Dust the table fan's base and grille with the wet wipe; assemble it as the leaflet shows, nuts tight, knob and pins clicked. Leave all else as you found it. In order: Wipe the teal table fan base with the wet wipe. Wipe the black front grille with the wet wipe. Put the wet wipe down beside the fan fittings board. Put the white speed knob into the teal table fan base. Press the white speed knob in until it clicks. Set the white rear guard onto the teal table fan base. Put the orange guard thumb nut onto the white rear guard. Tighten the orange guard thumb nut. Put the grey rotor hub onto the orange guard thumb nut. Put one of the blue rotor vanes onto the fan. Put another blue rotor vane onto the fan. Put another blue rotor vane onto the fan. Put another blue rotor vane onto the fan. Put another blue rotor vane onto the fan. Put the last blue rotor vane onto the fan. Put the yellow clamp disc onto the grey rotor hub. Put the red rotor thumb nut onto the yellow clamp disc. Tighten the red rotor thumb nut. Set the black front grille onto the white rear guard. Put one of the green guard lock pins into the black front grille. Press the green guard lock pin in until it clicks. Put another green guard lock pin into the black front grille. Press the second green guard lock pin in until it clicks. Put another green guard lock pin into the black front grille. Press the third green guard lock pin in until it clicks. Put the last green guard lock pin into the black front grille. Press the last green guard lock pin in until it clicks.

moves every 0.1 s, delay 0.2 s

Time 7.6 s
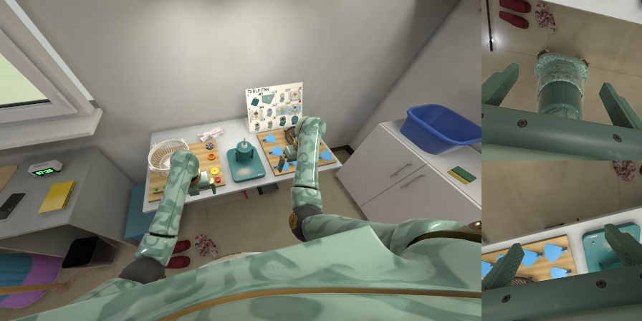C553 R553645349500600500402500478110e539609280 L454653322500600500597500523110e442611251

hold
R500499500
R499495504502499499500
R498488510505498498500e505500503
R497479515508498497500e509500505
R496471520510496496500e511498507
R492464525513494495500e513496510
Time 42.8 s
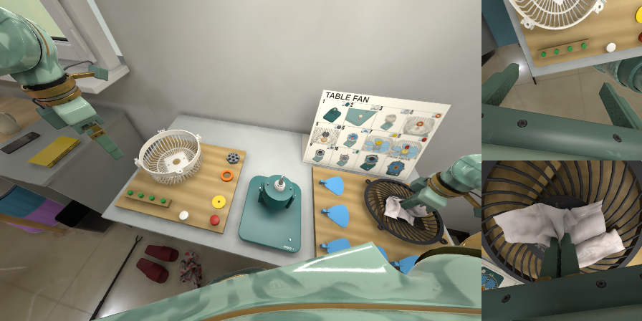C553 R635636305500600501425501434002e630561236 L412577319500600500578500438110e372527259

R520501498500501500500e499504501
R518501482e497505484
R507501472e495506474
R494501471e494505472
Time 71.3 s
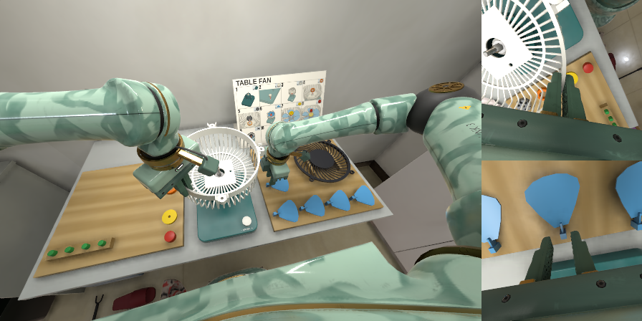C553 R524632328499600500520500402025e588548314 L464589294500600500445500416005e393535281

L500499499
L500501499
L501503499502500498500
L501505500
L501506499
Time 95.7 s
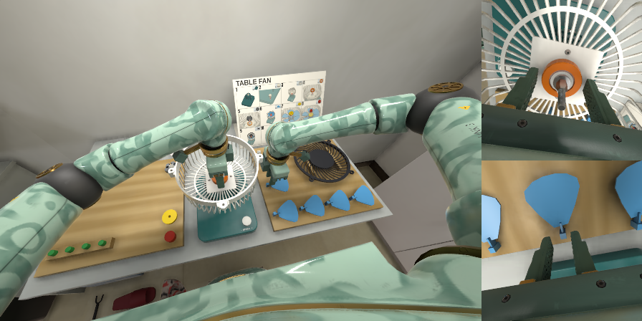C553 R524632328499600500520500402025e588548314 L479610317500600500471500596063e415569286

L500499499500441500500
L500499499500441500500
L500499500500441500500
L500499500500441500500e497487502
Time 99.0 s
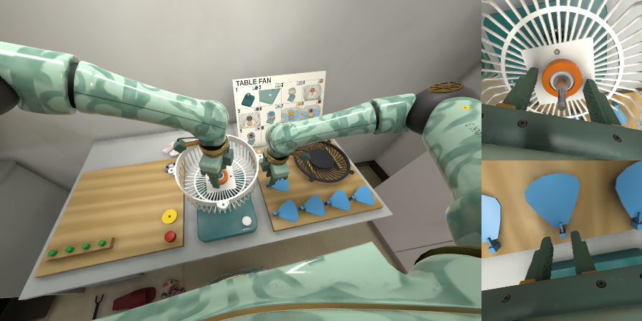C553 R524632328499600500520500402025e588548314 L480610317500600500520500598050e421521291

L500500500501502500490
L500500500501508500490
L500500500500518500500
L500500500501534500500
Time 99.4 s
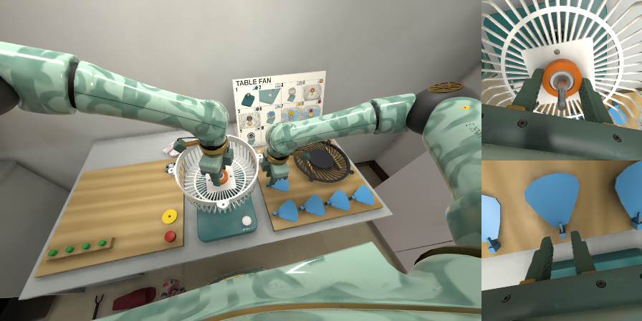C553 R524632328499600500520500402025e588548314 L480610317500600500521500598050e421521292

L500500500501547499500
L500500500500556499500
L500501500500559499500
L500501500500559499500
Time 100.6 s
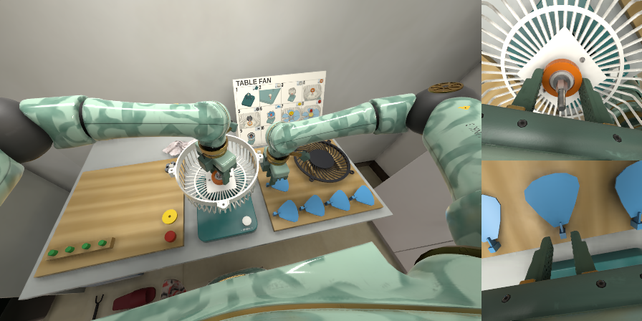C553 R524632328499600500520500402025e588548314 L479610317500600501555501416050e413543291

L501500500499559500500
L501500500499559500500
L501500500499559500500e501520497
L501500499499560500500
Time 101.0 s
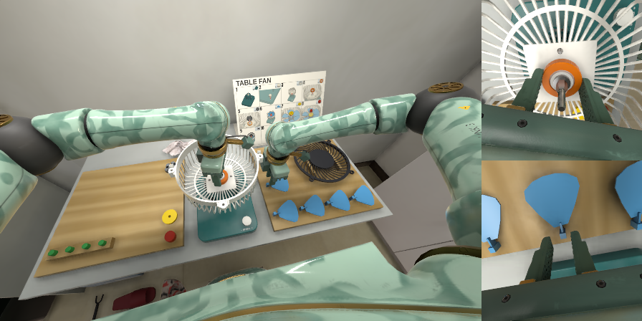C553 R524632328499600500520500402025e588548314 L479610317500600501470501405050e412550290

L501501499499560500500
L501501499499560500500
L501501499500560501500
L500501499500560501500
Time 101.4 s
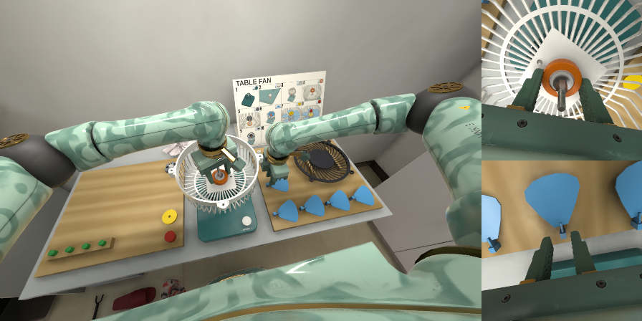C553 R524632328499600500520500402025e588548314 L479611317501600501412501453050e412556289

L500502499500559501500e504519496
L500502499500560501500
L500503499500560500500
L500503499500558500500
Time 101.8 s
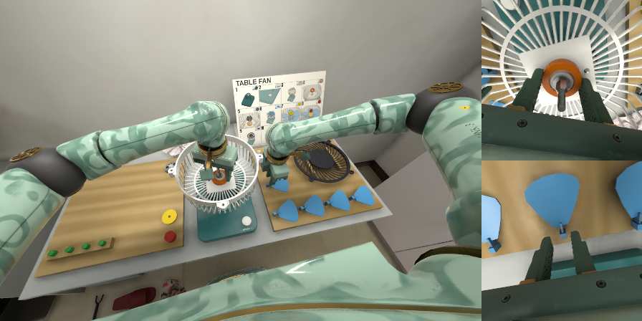C553 R524632328499600500520500402025e588548314 L479610317501600500413501549050e413565287

L500504500501554500500
L500504500501544500500
L500504500501534500500e504514495
L500504500501527500500e504514495
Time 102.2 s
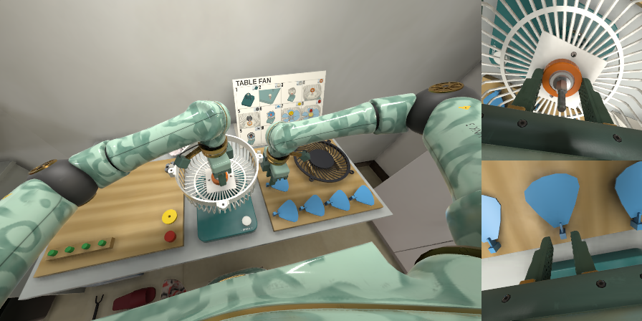C553 R524632328499600500520501402025e588548315 L479610317501600500476500597050e415570286

L500504500501524500500
L500504500501519500500
L500504500501515500500
hold
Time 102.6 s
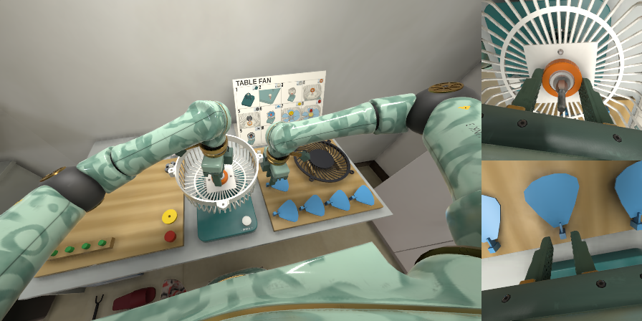C553 R524632328499600500520501402025e588548315 L479610317500600500514500599050e417573285

L500504500501506500500
hold
hold
L500502500500502500500
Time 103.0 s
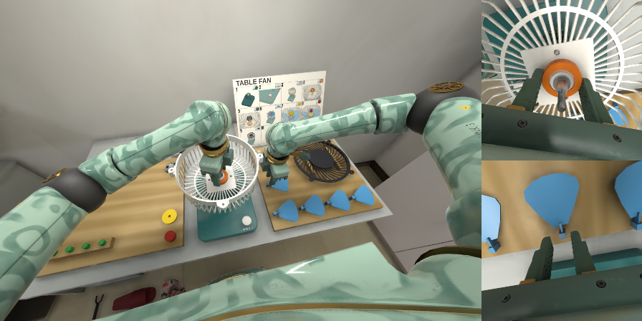C553 R524632328499600500520501402025e588548315 L479610317500600500520500598050e417573285

L500500499500501500500
L500499499500500500500
L500499499500500500513
hold
hold
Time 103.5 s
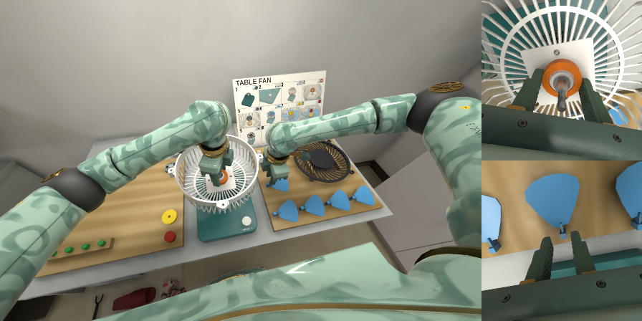C553 R524632328499600500520500402025e588548314 L479610317500600500520500598051e416573285

hold
L500499500
L500493499
L499486500
L493475503
L486466507500500500508
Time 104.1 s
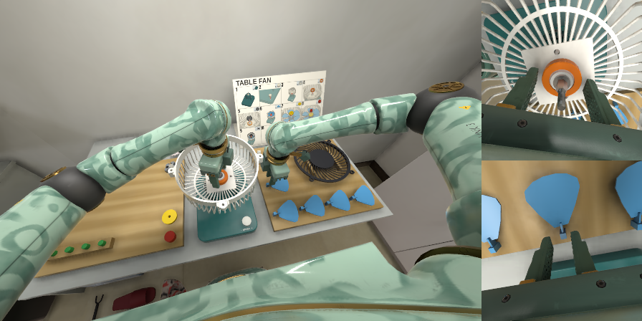C553 R524632328499600500520500402025e588548314 L479608317500600500521500598063e416570286

L476460513
L467457518
L463455520
L462456520500499500500
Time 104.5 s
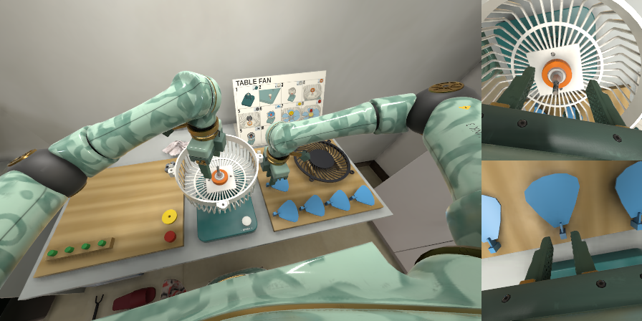C553 R524632328499600500520500402025e588548314 L472593321500600500521500598071e409557288

L460461521500494500500
L460472521500487500500
L464501519500475501500
L469530516500463501500e489519492
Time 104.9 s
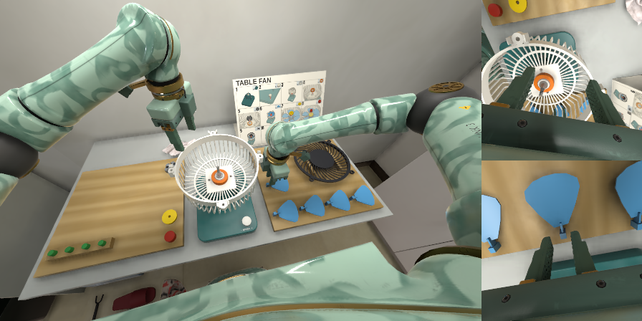C553 R524632328499600500520500402025e588548314 L457578329501600500517500599071e402546287

L472549514500456500500
L476554513500455500500
L477556512500456501500
L478557512501456501500
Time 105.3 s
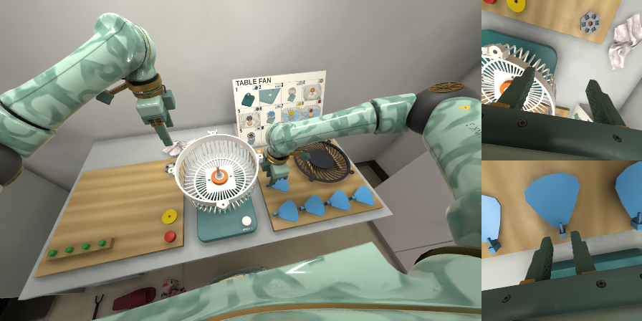C553 R524632328499600500520500402025e588548314 L441589337501600499460501592071e396554282

L477557512501455501500
L477555511501456501500
L479554511501458501500
L481550510501461500500
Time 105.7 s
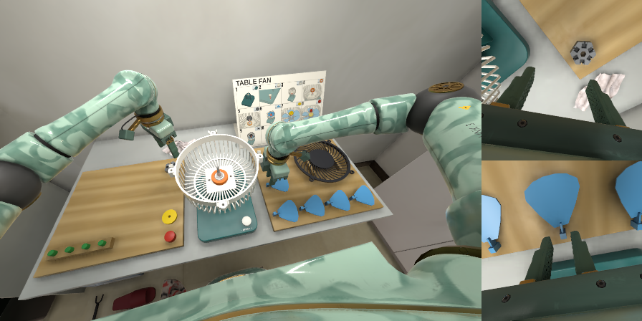C553 R524632328499600500520500402025e588548314 L433610342501600499417501555071e396562280

L486537508501471500500
L491523505501482501500
L497511502501491501500
L500504500501497500500
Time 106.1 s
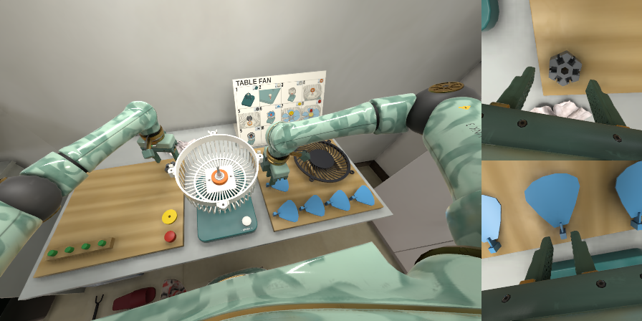C553 R524632328499600500520500402025e588548314 L424631347501600500400501500071e400571279

hold
hold
L500505500
L501512500
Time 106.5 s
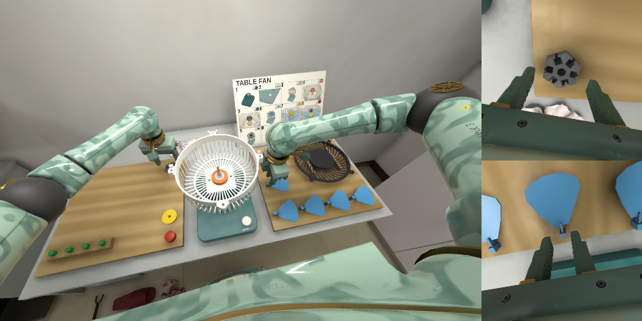C553 R524632328499600500520500402025e588548314 L423634347501600500400501495071e400571279

L501516499
L500517499
L500514499
L501510500
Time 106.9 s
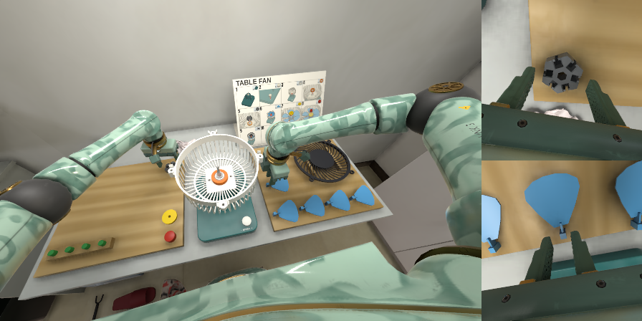C553 R524632328499600500520500402025e588548314 L423638347501600500400501495071e402573278

L500505500
L500502499501500500460
L500500499501500500460
L500499499500500500460
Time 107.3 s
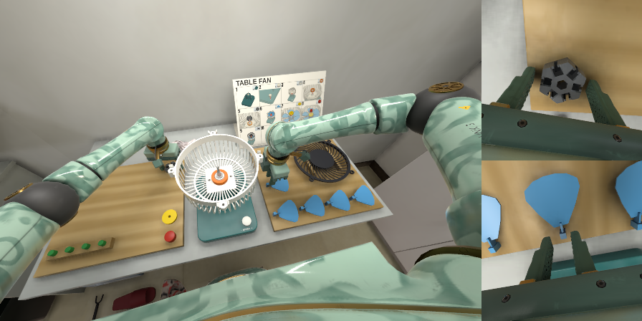C553 R524632328499600500520500402025e588548314 L423643347501600500400501495070e403575278

L500499500500500500490
L500498500500500500490
L500494500500500500490
L500487499
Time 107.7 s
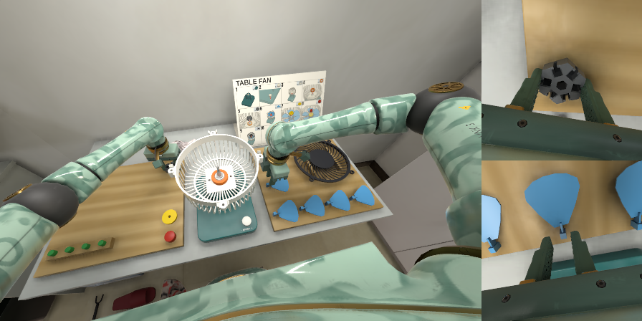C553 R524632328499600500520500402025e588548314 L423643347501600501400501495051e403575278

L502475498
L505463497500499500500
L509450495500498500500
L513442493499498500500
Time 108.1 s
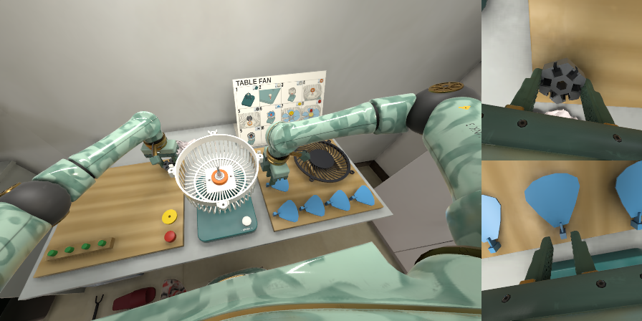C553 R524632328499600500520500402025e588548314 L424633347501600501400501495051e400572278

L515437492499497500500
L516437491499497500500
L517439490499497500500
L520443489499498500500
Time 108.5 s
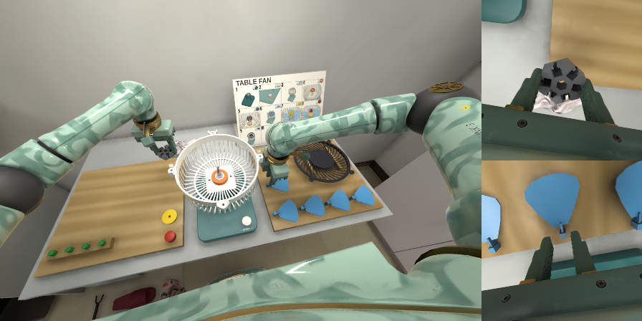C553 R524632328499600500520500402025e588548314 L430607344500600502400501491051e395560280

L526453485499498500500
L533463482499497500500
L542475477499497500500
L548485474499498500500
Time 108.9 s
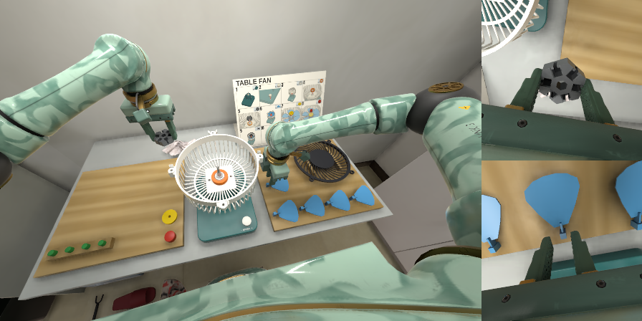C553 R524632328499600500520500402025e588548314 L439589339500600501401500488051e394549282

L553492471500498500500
L556497470500497499500
L557499469499497499500
L554503470499497499500
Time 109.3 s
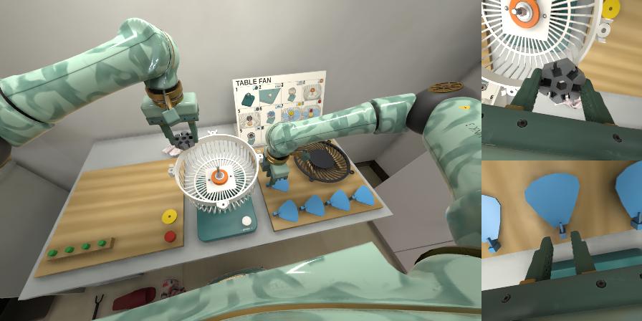C553 R524632328499600500520500402025e588548314 L460583327500600501401500484051e400541286

L538518479
L519531490500499500500
L506525496
L501509499
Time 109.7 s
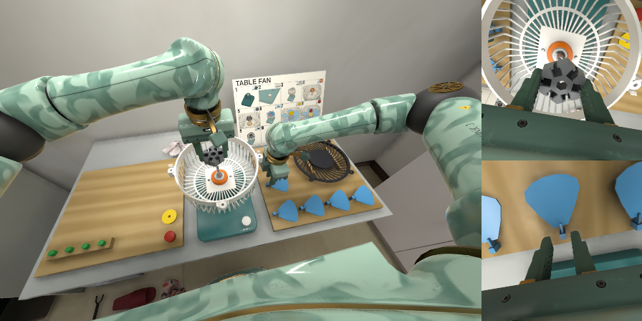C553 R523632328499600500520500402025e588548314 L479591317500600500402500480051e412543291

hold
hold
L500501500
L499503500
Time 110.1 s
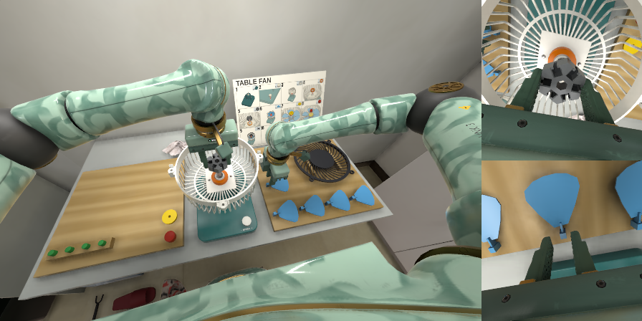C553 R524632328499600500520500402025e588548314 L480593317500600500402500480052e412545291

L500506499500500499500
L500509499
L500511499
L500513500
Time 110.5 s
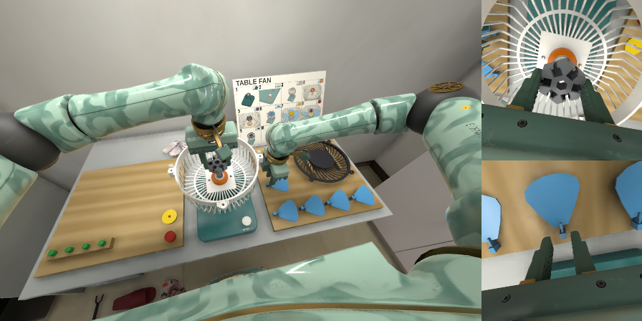C553 R524632328499600500520500402025e588548314 L480595317501600500402501480051e412546291

L500513500
L500511499
L500510499
L500509499
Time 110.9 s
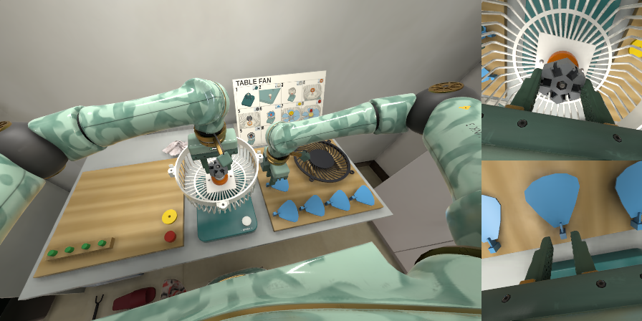C553 R524632328499600500520500402025e588548314 L480601317501600500402501480052e412550290

L500509500
L501510499
L501507499
L500504499
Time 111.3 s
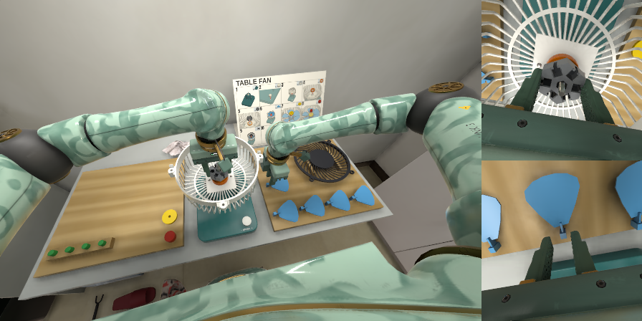C553 R524632328499600500520500402025e588548314 L479605317501600500402501480051e412554290

L500502499
hold
hold
R501507499 L501501499500500500511
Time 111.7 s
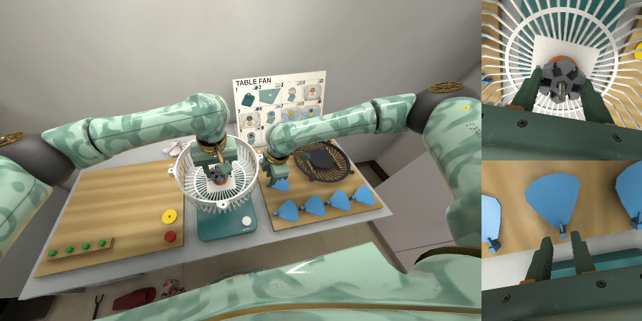C553 R524632328499600500520500402025e588548314 L479606317501600501402501480052e412555290

R501515499500501500500
R501517499e496507501 L501501499
R501515500 L501499501
R501509500 L500489500
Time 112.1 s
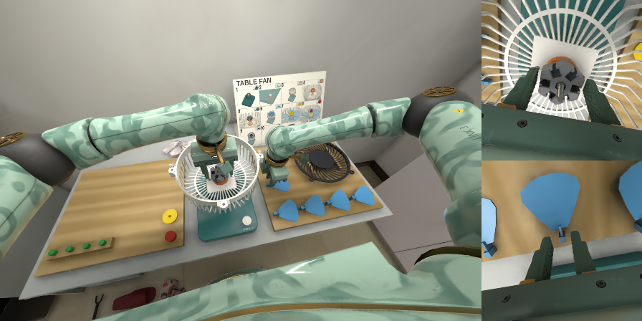C553 R524637328500600500519500402025e587550314 L480607317501600500402501480063e412555290

R500503499501501500474 L499478499500499500500
L494464497500494500500
R500499500500500500500 L488454494500487500504
L478451490500477500500
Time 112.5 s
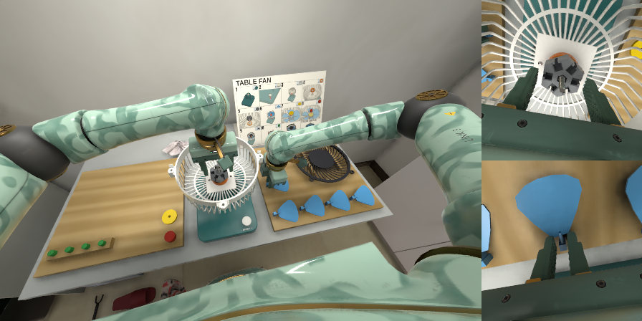C553 R524639328500600501518501402008e587552314 L479601317501600500402501479063e412552290

L468456485499468500500
R500495499 L458469480499464500500
R500488499 L451482477499463500500
R500477500 L447493475499463500500e453488464
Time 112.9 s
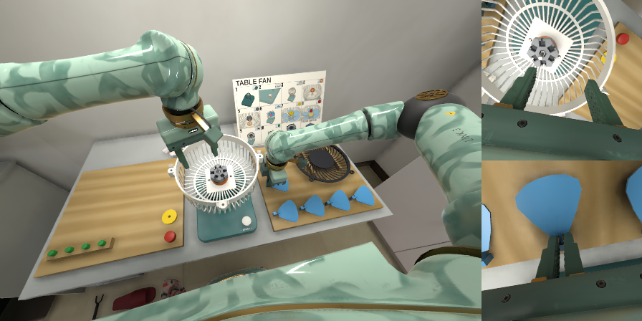C553 R524639328500600501518501402008e587551314 L466581311501600501421501439067e398530284

R500466500 L446501474499463500500
R500454499 L452510477499464500500
R500444499 L459519481499463500500
R500439500 L469530485499463501500
